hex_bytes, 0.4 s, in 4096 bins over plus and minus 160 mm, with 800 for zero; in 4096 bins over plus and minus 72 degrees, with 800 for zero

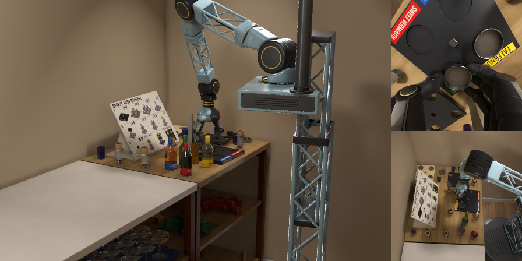R 65 768 2870, -1 100 0, -97 -1 -22, 58, tips 0 -39 175, 30 31 177, 0 43 178, -30 30 177. Base. Camera 827, 0 24 97, 100 -1 0

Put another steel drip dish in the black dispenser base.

80E7968227FD7FD812B67800800800800800800800800800800800800800800800
